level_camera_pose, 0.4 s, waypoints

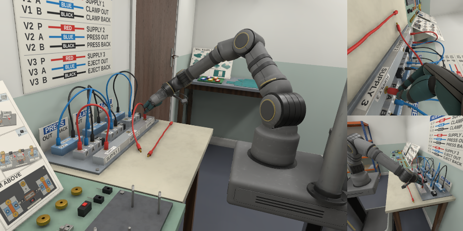R -95 329 1035, -56 78 26, -52 -9 -85, 0, tips 10 31 105, 15 44 106, 6 37 57. Base. Camera 402, 2 31 95, 100 -7 0
R476582509444578526448491415000t500500500i500500500m500500500 B500500500

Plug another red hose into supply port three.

R477587509444578526448491415000t503511497i501491497
